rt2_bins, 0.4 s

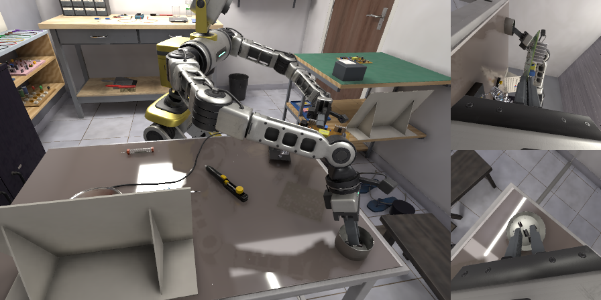R 605 -511 758, 39 -25 -88, -20 -96 18, 17. L 507 -179 850, -3 -100 0, 0 0 100, 1. Base. Camera 419 -954 1242, -23 79 -57, 95 30 3

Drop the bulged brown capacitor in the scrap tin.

0 128 128 179 128 128 128 215 128 128 128 128 128 128 255 128 128 128
